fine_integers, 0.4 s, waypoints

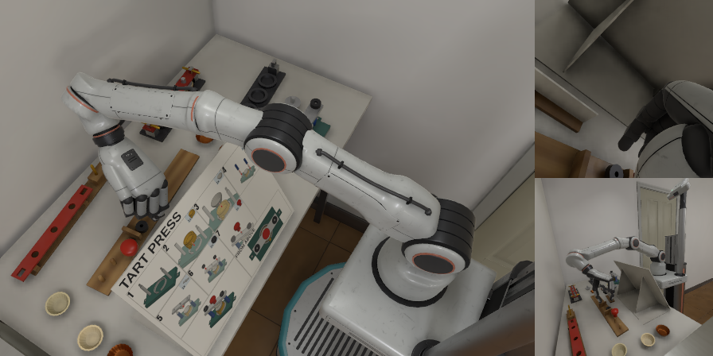R 652 220 70, 4 24 -97, -100 8 -2, 25, tips 21 34 176, 22 99 178, 9 62 105, -14 57 94, -30 55 85. Base. Camera 152 467 973, 29 -45 -84, -83 -56 2
65245,22000,7030,-19953,21644,2238,2500,2101,3382,17619,2201,9873,17842,920,6151,10492,-1387,5672,9411,-3006,5526,8452,0,0,0

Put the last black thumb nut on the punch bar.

65280,24877,6070,-18221,22572,2116,2535,2117,3391,17620,2183,9835,17839,914,6164,10517,-1392,5673,9404,-2974,5520,8453,-6,1,5
